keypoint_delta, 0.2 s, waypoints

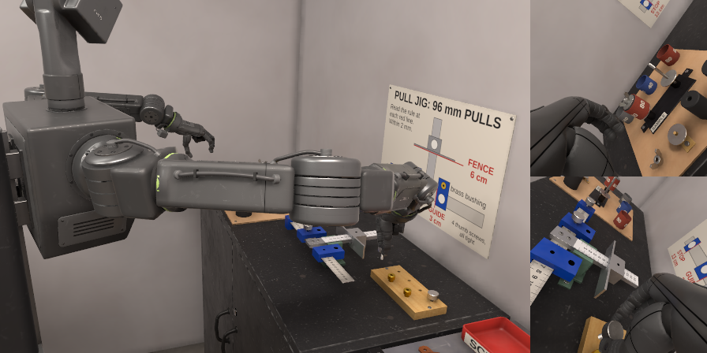R 263 460 882, 1 100 0, 0 0 100, 9, tips 13 24 104, 13 54 105, 5 37 54, -9 36 48, -18 35 44. L -196 400 1389, 19 94 28, -94 26 -23, 53, tips 12 -6 104, 20 -72 105, 5 -72 106, -8 -34 56, -18 -33 50. Base. Camera 561, 1 33 95, 100 -2 0

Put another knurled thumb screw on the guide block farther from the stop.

R436488529502499509495499491t501513496i501486495m500500500r500500499l500501499 L500500500t500500500i500500500m500500500l500500500 B500500500
